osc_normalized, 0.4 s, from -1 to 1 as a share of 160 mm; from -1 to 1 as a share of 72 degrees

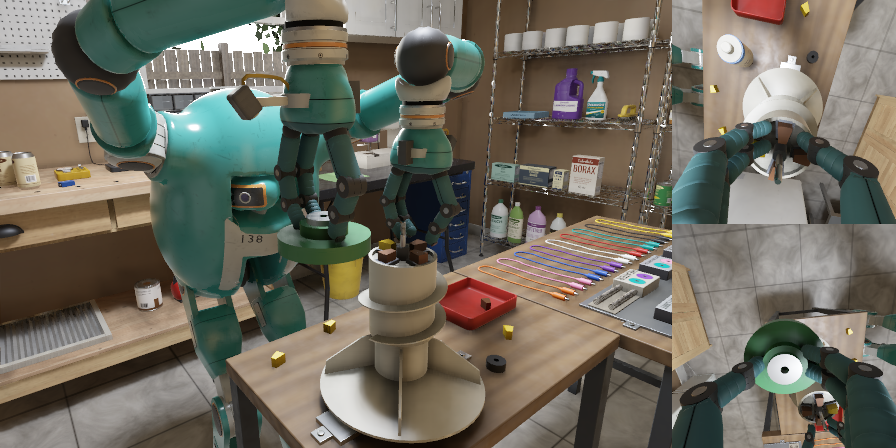R 625 -167 333, -1 0 -100, -100 0 1, 39, tips 0 -29 144, 12 26 145, -12 29 146. L 551 42 260, -1 0 -100, 98 17 -1, 27, tips 0 23 145, 12 -21 146, -12 -21 146. Base. Camera 993 -393 459, -80 53 -29, 56 83 -3

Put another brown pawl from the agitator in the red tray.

[0.000, 0.000, 0.000, 0.000, 0.000, 0.000, 0.62, 0.000, 0.000, 0.000, 0.000, 0.000, 0.000, 0.000, 0.000, 0.000, -0.001, 0.001, -0.055, 0.000, 0.000, 0.000, 0.73, 0.000, -0.035, 0.000, 0.000, 0.042, -0.003, 0.000, 0.036, -0.003, 0.000, 0.000, 0.000]
